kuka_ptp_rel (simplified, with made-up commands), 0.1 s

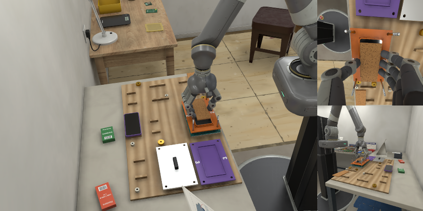R joints 0 21 3 131 -9 31 -13, 461 20 90, 2 1 -100, 99 15 2, 52, tips 0 -39 176, 30 37 178, 0 37 178, -30 37 178. Torso joints 813. Base. Camera 560 1025 966, 6 -76 -65, -100 -2 -7

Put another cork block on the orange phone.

PTP_REL {A1 -0.04, A2 0.35, A3 -0.03, A4 0.08, A5 0.09, A6 -0.51, A7 0.19}
GRIP(37.3)
